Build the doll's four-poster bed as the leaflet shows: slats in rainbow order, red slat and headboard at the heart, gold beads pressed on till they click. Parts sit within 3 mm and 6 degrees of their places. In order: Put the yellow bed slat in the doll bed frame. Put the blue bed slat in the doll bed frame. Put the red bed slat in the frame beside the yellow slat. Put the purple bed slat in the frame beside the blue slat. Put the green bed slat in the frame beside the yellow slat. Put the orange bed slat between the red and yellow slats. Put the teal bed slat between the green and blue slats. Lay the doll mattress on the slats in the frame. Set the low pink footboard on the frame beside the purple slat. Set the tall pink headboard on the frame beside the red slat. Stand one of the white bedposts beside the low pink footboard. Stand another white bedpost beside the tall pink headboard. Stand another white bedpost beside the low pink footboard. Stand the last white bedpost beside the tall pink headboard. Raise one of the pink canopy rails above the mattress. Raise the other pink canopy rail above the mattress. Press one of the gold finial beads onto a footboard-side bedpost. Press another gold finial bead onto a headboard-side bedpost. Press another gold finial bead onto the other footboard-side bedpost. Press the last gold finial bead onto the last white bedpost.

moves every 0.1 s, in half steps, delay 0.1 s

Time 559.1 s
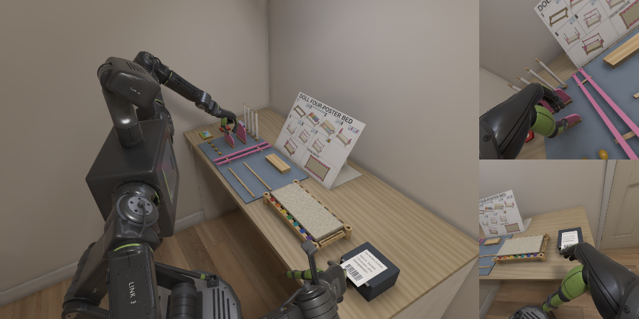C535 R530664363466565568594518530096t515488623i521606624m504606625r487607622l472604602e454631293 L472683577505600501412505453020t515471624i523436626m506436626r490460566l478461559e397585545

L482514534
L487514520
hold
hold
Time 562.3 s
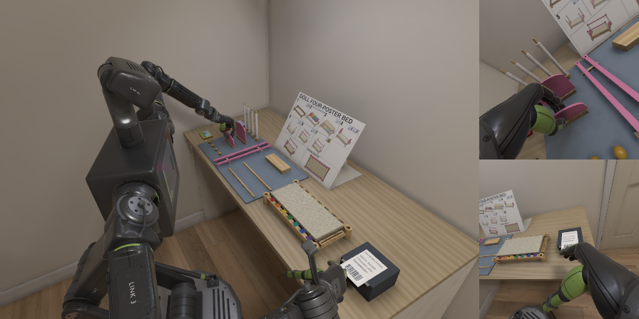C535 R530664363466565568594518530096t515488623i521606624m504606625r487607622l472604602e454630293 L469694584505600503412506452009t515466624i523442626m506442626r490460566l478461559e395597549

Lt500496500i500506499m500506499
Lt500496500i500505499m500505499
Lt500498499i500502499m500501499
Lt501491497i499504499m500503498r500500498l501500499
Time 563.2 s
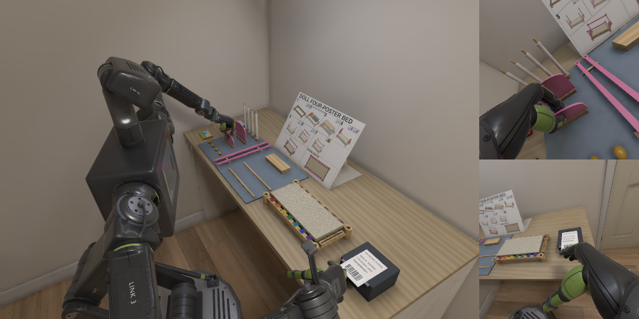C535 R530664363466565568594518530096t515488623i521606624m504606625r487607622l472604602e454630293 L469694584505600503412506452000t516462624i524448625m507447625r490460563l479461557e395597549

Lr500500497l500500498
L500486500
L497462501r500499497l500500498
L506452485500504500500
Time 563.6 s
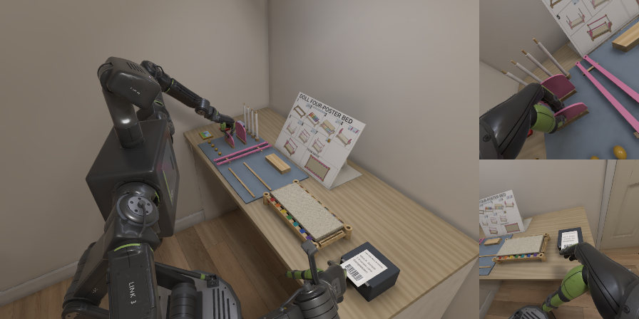C535 R530664363466565568594518530096t515488623i521606624m504606625r487607622l472604602e454631293 L469693585505600503412506452000t516462624i524448626m507448625r490460560l479461554e396595549

L522460459500510500500
L537472436500518500500r500499498l500499499
L545482420500522500500
L551490409500524500500
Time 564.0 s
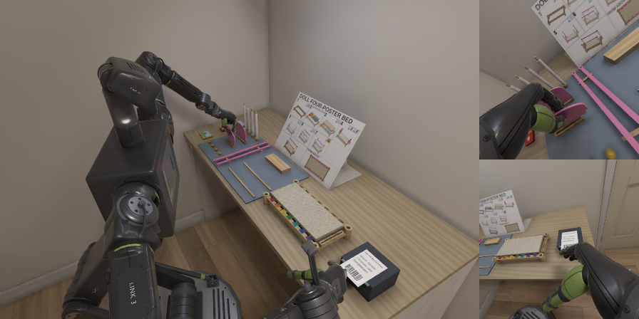C535 R530664363466565568594518530096t515488623i521606624m504606625r487607622l472604602e454630293 L473685577505600503409506459000t516462624i524448626m507448625r490459558l479461552e398587546

L553490406500524500500r499499499l500499499
L550490407500524500500
L550492407498526499500
L553492406498526499500
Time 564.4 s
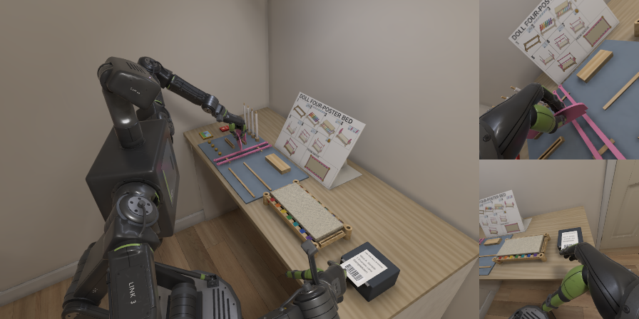C535 R530664363466565568594518530096t515488623i521606624m504606625r487607622l472604602e454631293 L484683556505600502403505476000t516462624i524448626m507448625r490458556l478459551e397593548

L552492407500524500500
L550490407500524500500
L550490407498524499500
L552490407498524499500
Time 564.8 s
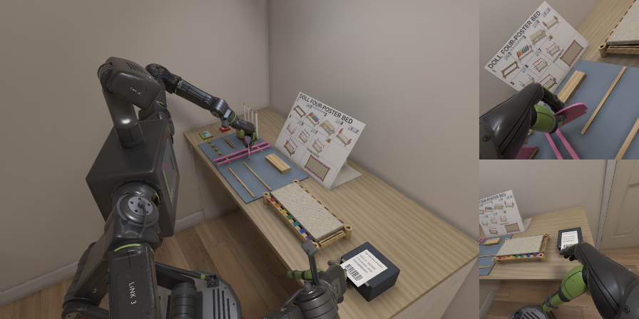C535 R531664363466565568594518530096t515488623i521606624m504606625r487607622l472604602e454630293 L495681535505600501400505495000t516462624i524448626m507448625r490458556l478459551e403602553

L552490407500526500500
L550492407501524498500
L551492405499524497500
L552490407498524499500
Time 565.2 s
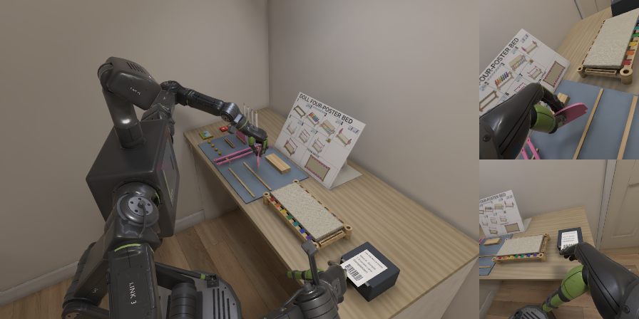C535 R531664363466565568594518530096t515488623i521606624m504606625r487607622l472604602e454630293 L505680518505600500401505512000t516462624i524448626m507448625r490458556l478459551e414624556

L552488407500524500500t502483494r500499500l500499500
L549490404500526500500
L548490406500526500500
L550490407501524498500
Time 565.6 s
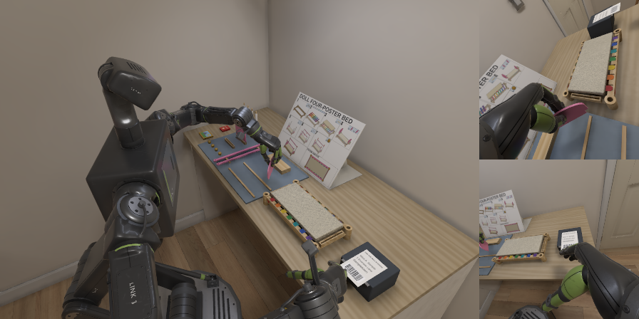C535 R531665363466565568594518530096t515488623i521606624m504606625r487607622l472604602e454630293 L518678494505600498406505533000t516462624i524448626m507447625r490457556l478458551e435647549

L548490406501524498500
L547490407500524500500
L547490407500526500500
L546490409501524498500
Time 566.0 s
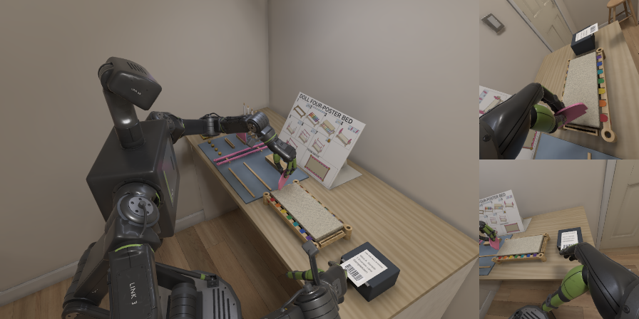C535 R531665363466565568594518530096t515488623i521606624m504606625r487607622l472604602e454630293 L529676473504600498414505550000t516462624i524448626m507447625r490457556l478458551e456655536

L547490407499524497500
L549490408498524499500
L549490408500526500500
L547490407500526500500
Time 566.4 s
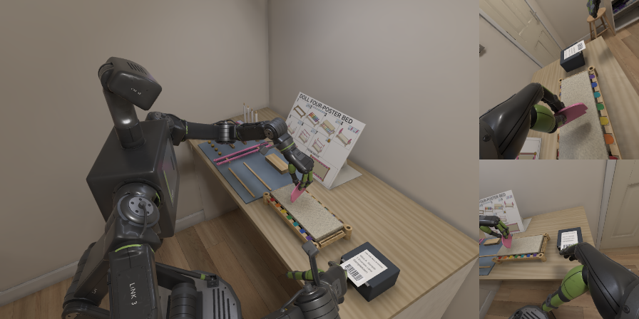C535 R531665363466565568594518530096t515488623i521606624m504606625r487607622l472604602e453630293 L539675455504600497423505564000t516462624i524448626m507447625r490457556l478458551e473656521

L546490409499524497500
L546490409499524497500
L548490410499524497500t503483493i497509496m498507497e549462413
L544496417498522499500e541460415
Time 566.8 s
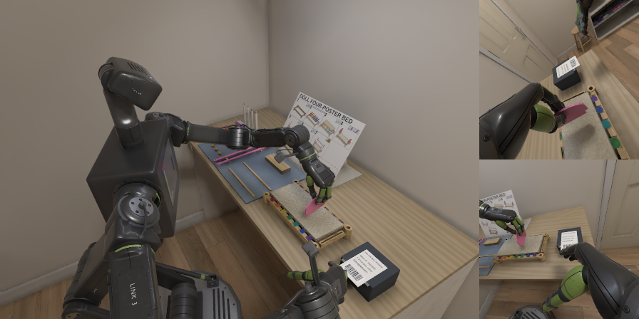C535 R531665363466565568594518530096t515488623i521606624m504606625r487607622l472604602e453630293 L551673432503600497439505579000t516462624i524448626m507447625r490457556l478458551e485651502

L536504433498520499500
L525518454499514497500
L512532477499506497500
L504532493
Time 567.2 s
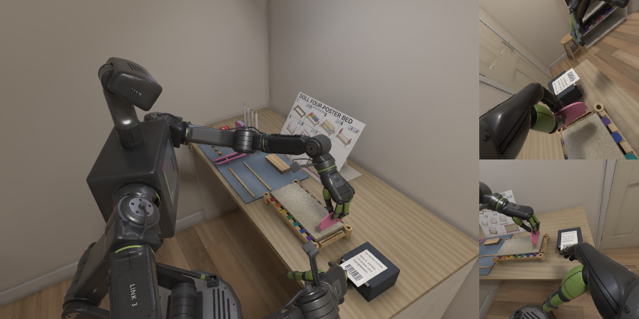C535 R531665363466565568594518530096t515488623i521606624m504606625r487607622l472604602e453630293 L559674417502600496451505587000t516461624i523448626m505447625r490457556l478458551e492645485

L500516500
Lt503484494m500506497
hold
hold
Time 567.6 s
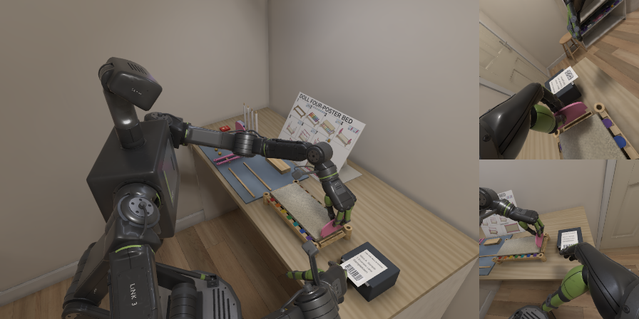C535 R531665363466565568594518530096t515488623i521606624m504606625r487607622l472604602e453630293 L561679415503600496452505588000t516461624i523448626m505447625r490457556l478458551e491647484

hold
hold
L495496504
hold
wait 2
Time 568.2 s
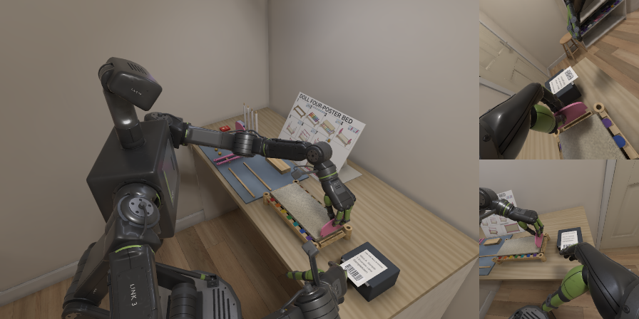C535 R531665363466565568594518530096t515488623i521606624m504606625r487607622l472604602e453630293 L560679415503600496452505588000t516461624i523448626m506447625r490457556l478458551e491647484

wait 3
L495506502499502497500
L493516501499504493500
L494520499498504492500
L494518499499502493500
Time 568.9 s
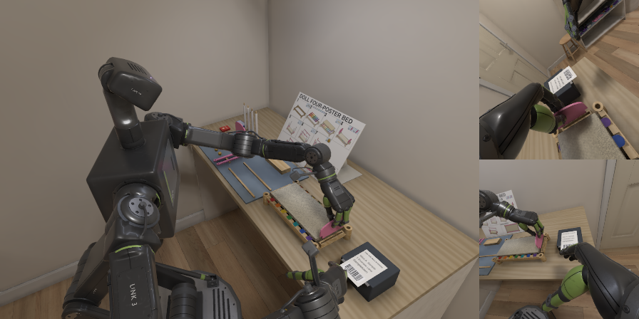C535 R531665363466565568594518530096t515488623i521606624m504606625r487607622l472604602e453630293 L560681415506600495454507588000t516461624i523448626m506447625r490457556l478458551e490649485

L494514499
L496510500498500499500
L497506501t502484494
L495504502499500502500
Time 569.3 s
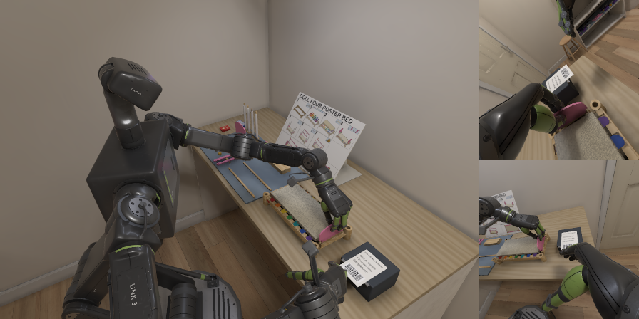C535 R531665363466565568594518530096t515488623i521606624m504606625r487607622l472604602e453630293 L559685414509599494455509589000t516461624i523448626m506447625r490457556l478458551e489652486

L496504503497500505500
L501504503496500507500
L503506504496500507500
L503504504497500505500
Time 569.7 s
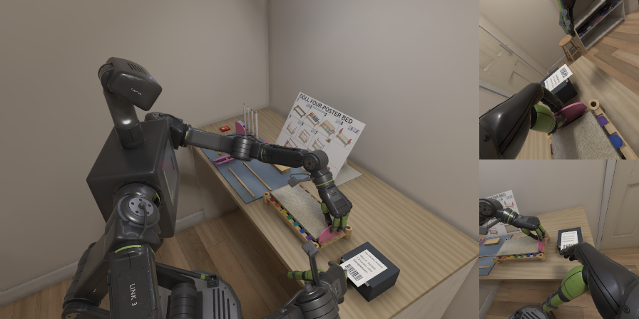C535 R531665363466565568594518530096t515488623i521606624m504606625r487607622l472604602e453630293 L559686415505600493454509588000t515461624i523448626m506447625r490457556l478458551e489652485

L501502503
hold
hold
L498502504
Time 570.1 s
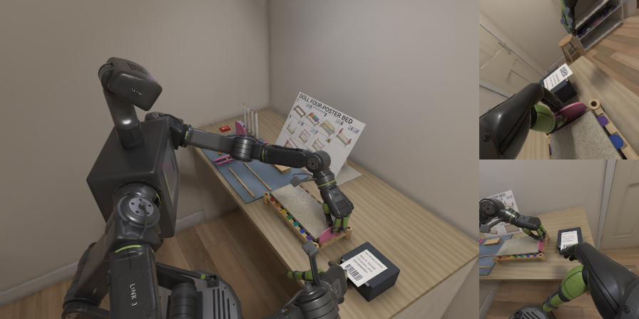C535 R531665363466565568594518530096t515488623i521606624m504606625r487607622l472604602e453630293 L560687415503600491454509588000t515461624i523448626m506447625r490457556l478458551e489652484

L498508504499500502500
L499512502
L499510502t501488496i499507497m500504498
Lt500496499i500502499m500501499
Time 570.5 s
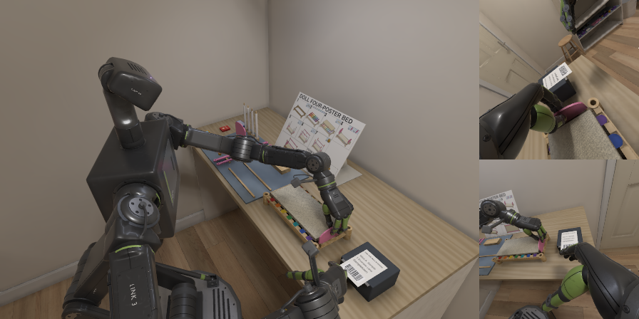C535 R531665363466565568594518530096t515488623i521606624m504606625r487607622l472604602e453630293 L560689415502600491454509588000t515461624i523448626m506447625r490457556l478458551e489652484

Lt500501500i500499500m500499500
Lt500503500i500497500m500497500
Lt500505500i500495500m500495500
Lt500510500i500489500m500489500r500501502l501502502
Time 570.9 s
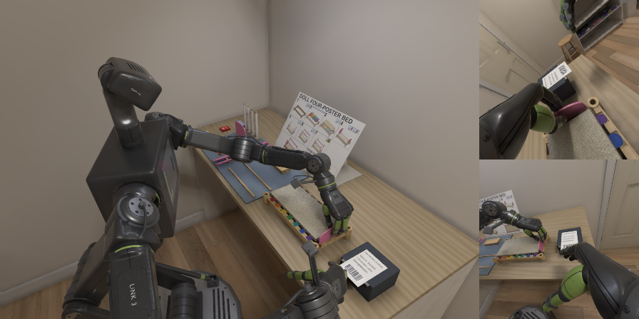C535 R531665363466565568594518530096t515488623i521606624m504606625r487607622l472604602e453631293 L560690415502600491454509588002t515463624i524446626m506446625r490457556l478458551e489653483

Lt500507500m500491500r500502506l500501503
Lt500504500i500494500r500501504l500501504
Lr500501503l500501503
Lr500500502l501502504
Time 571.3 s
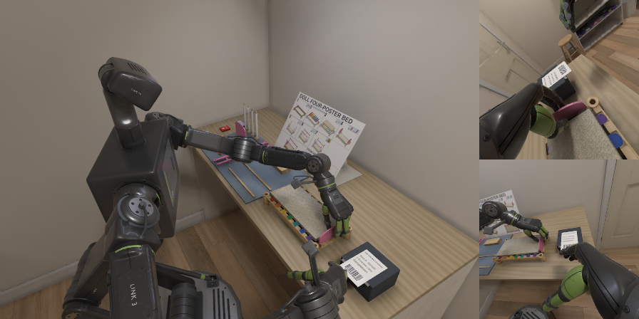C535 R531665363466565568594518530096t515488623i521606624m504606625r487607622l472604602e453630293 L560690415502600491454509588020t515471624i524436626m506436625r490459560l478459553e489653484

hold
Lm501500500r500500502l501501503
Lr500500502
Lr500500502
Lr500500502l500499501
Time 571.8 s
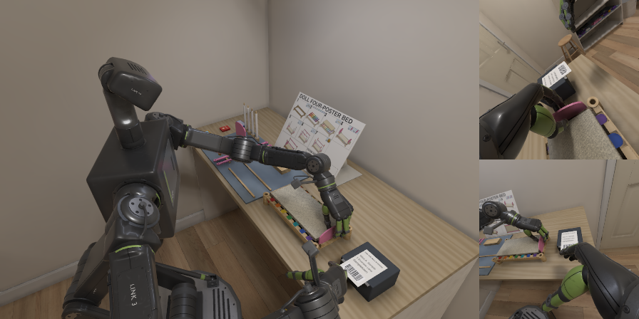C535 R531665363466565568594518530096t515488623i521606624m504606625r487607622l472604602e453630293 L560690415502600491454509588020t515471624i524436626m507435625r490459564l479462559e489653484

L497494501
L497474501
L496452507r500501501
L486452531500492500500
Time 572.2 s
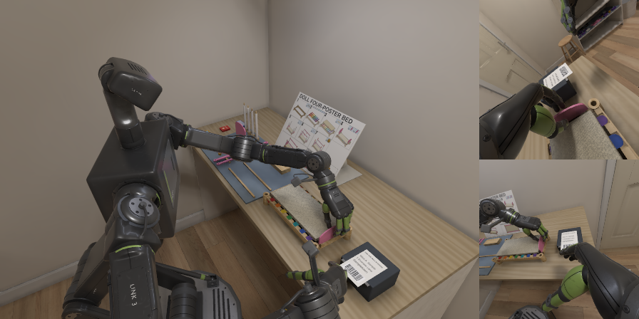C535 R531665363466565568594518530096t515488623i521606624m504606625r487607622l472604602e453630293 L560686415502600491454509588020t515471624i524436626m507435625r490459565l478461560e489652484

L474466561500484500500
L463482587500480500500e472516591
L456490599499476502500e461516599
L455494601499474502500
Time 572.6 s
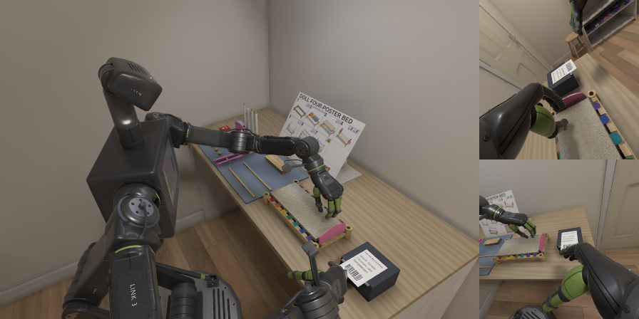C535 R531665363466565568594518530096t515488623i521606624m504606625r487607622l472604602e453630293 L554680430503600492443509582020t515471624i524436626m507435625r490460566l478461560e486653498

L455494601499474502500
L455496601501474503500
L455494601502474501500
L454494603502474501500
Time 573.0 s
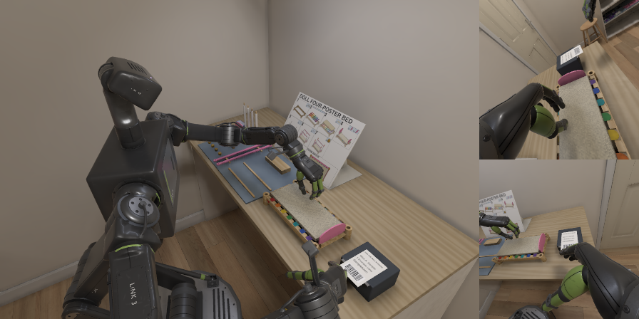C535 R531665363466565568594518530096t515488623i521606624m504606625r487607622l472604602e453630293 L544679452504600493428508569020t515471624i524436626m507435625r490460566l478461560e474656518

L456496603499474502500
L456496603499474502500
L454494603501476503500
L455494601502476501500
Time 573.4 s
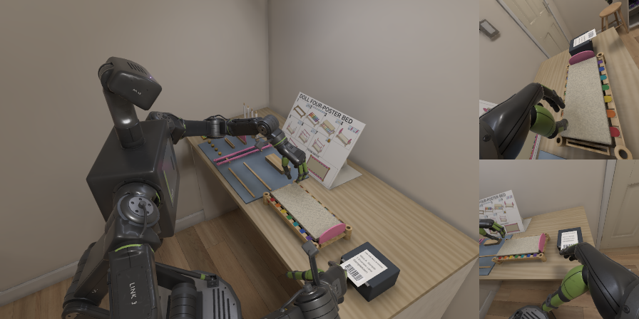C535 R531665363466565568594518530096t515488623i521606624m504606625r487607622l472604602e453630293 L535678474505600494416508553020t515471624i524436626m507435625r490460566l478461560e459655534

L457494602502474501500
L456496603501474503500
L455496601499474502500e415448548
L454494603500474500500
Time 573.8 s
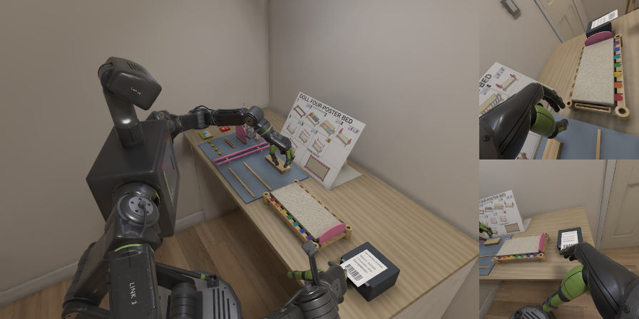C535 R531665363466565568594518530096t515488623i521606624m504606625r487607622l472604602e453630293 L525677497506600496407507535020t515471624i524436626m507435625r490460566l478461560e441649547

L455494601502474501500
L453496600502474501500
L455494601500476500500
L455494601500476500500
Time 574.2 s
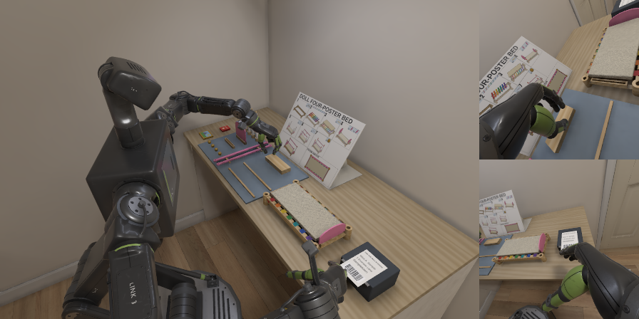C535 R531665363466565568594518530096t515488623i521606624m504606625r487607622l472604602e454630293 L515676519506600498402507516020t515471624i524436626m507435625r490460566l478461560e422633555

L455494601502474501500
L455494601501474503500
L455494601501474503500e455426487
L454494603502474501500
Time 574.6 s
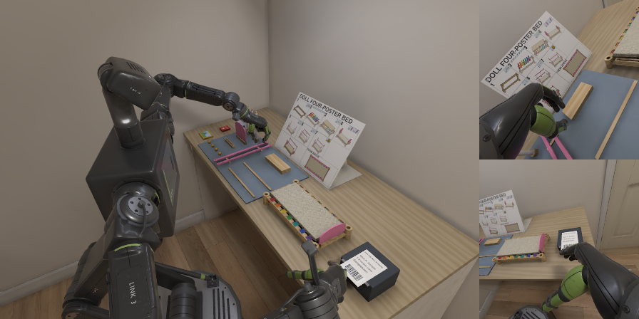C535 R531664363466565568594518530096t515488623i521606624m504606625r487607622l472604602e454630293 L506675542506600499400506497020t515471624i524436626m507435625r490460566l478461560e408612555

L454496598502474501500
L453496600502474501500
L455494601502474501500
L456494599502474501500
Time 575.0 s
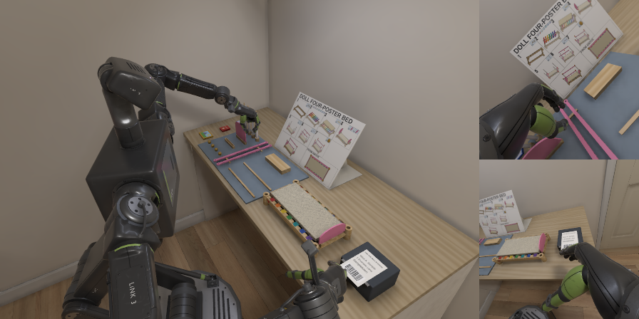C535 R531664363466565568594518530096t515488623i521606624m504606625r487607622l472604602e454631293 L496674564506600501403506477020t515471624i524436626m507435625r490460566l478461560e401600552

L456496599502474501500
L457494597502476501500
L461496590502478501500
L471506564499482502500
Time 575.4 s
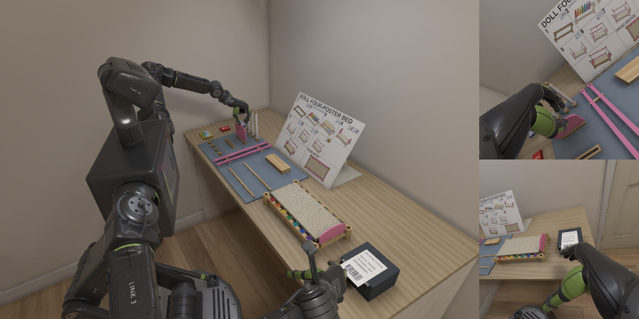C535 R530664363466565568594518530096t515488623i521606624m504606625r487607622l472604602e454631293 L487673586505600503409506459020t515471624i524436626m507435625r490460566l478461560e398598550

L484514534499490502500
L494510515502496501500
hold
hold
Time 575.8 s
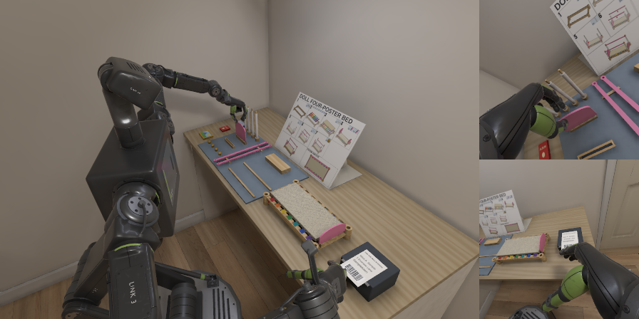C535 R530664363466565568594518530096t515488623i521606624m504606625r487607622l472604602e454631293 L484676593504600502412505452020t515471624i524436626m507435625r490460566l478461560e398599551

hold
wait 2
L502498496
hold
hold
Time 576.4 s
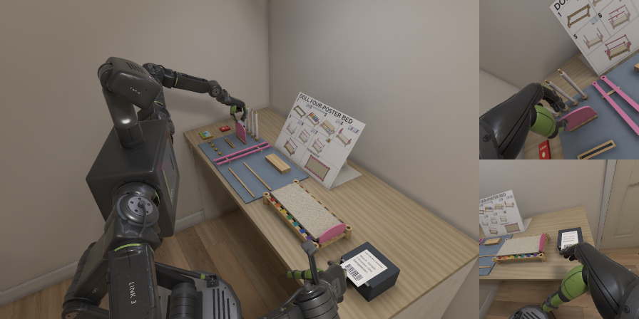C535 R530664363466565568594518530096t515488623i521606624m504606625r487607622l472604602e454631293 L484676593504600503412505452020t515471624i524436626m507435625r490460566l478461560e398599551

hold
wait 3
L501512498
L499524497
L499528497
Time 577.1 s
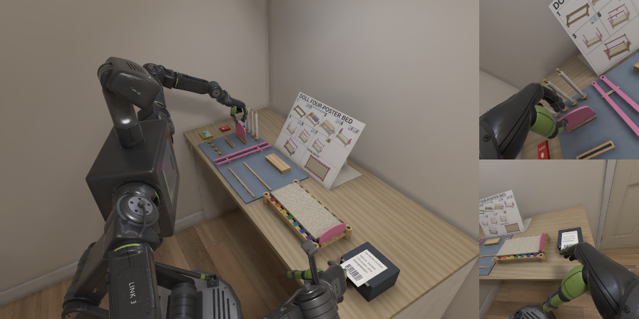C535 R530664363466565568594518530096t515488623i521606624m504606625r487607622l472604602e454631293 L484678593504600503412505452020t515471624i524436626m507435625r490460566l478461560e399599551

L501528498
L501528498
L501524498
L499514497
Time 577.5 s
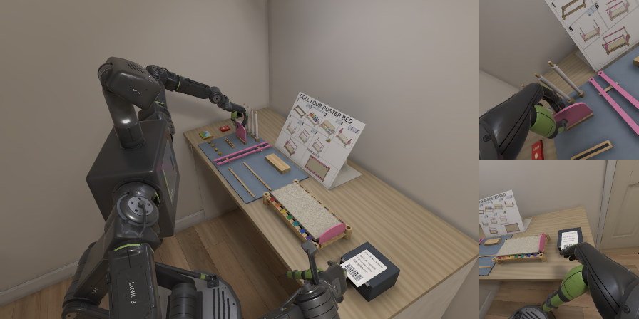C535 R530664363466565568594518530096t515488623i521606624m504606625r487607622l472604602e454631293 L484684593504600503412505452020t515471624i524436626m507435625r490460566l478461560e400602552

hold
hold
hold
Lt500496500i500506500m500505500
hold
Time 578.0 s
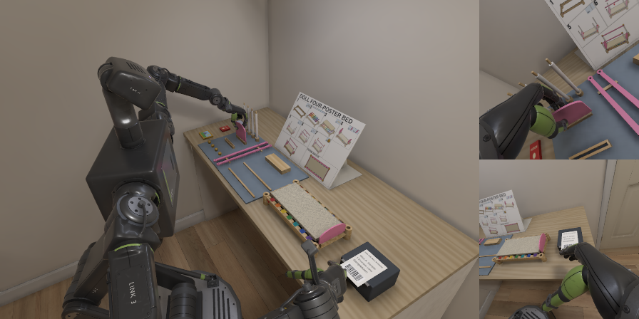C535 R530664363466565568594518530096t515488623i521606624m504606625r487607622l472604602e454631293 L484685592504600503412505452020t515471624i524436626m507435625r490460566l478461560e401602552

Lt500496500i500506500m500505500
Lt500496500i500506500m500505500
Lt500496500i500506500m500505500
Lt500496500i500507499m500505500
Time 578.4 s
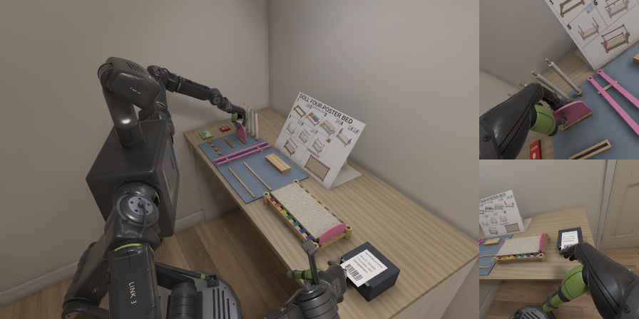C535 R530664363466565568594518530096t515488623i521606624m504606625r487607622l472604602e454631293 L484685592504600503412505452008t515466624i524444626m507442625r490460566l478461560e401602552

Lt500496500m500505500
Lt500496500i500502500m500505500
Lt500495498i499503499m499502499r500500499
Lt501489496i498506498m499504497r500500497l501500498
Lt502483493i497509496m499506495
